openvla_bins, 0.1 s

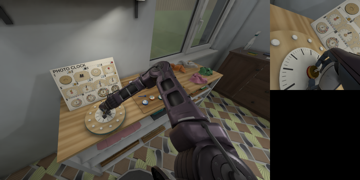R -197 155 610, -1 73 69, -85 -37 37, 19, tips 13 17 91, 14 62 92, 5 36 62, -9 33 53, -18 33 48. Base. Camera 557, 0 -74 -67

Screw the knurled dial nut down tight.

128 128 128 128 112 114 61 128 128 128 128 128 128 128 128 128 128 128 129 128 128 128 128 128 128
